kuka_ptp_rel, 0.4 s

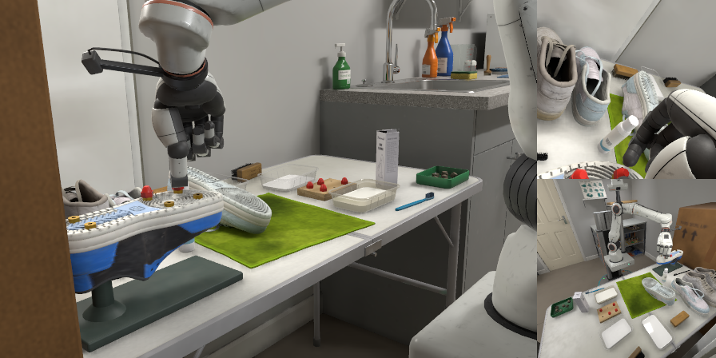R joints -43 10 99 -66 84 72, 545 268 862, 2 -3 -100, 78 -63 3, 5, tips 24 47 155, 26 84 157, 9 63 93, -14 59 84, -31 57 76. Torso joints 282. Base. Camera -112 767 1072, 66 -71 -24, -74 -67 -3

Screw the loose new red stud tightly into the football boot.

PTP_REL {A1 7.40, A2 -10.09, A3 11.41, A4 18.63, A5 -32.56, A6 -27.78}
GRIP(9.2)
SET_index({index_x -0.5, index_y 1.9, index_z 0.1})
SET_middle({middle_x 0.0, middle_y -0.2, middle_z 8.2})
SET_ring({ring_x 0.1, ring_y -1.3, ring_z 7.0})
SET_little({little_x -0.3, little_y -0.6, little_z 2.1})
